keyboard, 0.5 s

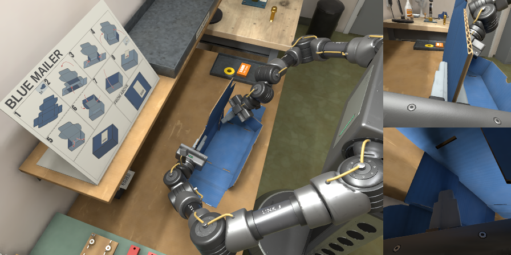R 147 1012 786, -66 74 -10, 50 34 -79, 0. L 44 927 631, 47 -1 88, 88 13 -46, 2. Base. Camera 1073, 0 80 59, 100 0 0

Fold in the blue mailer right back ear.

R> d25 r9 w11 i2 q11 l4 L> x2
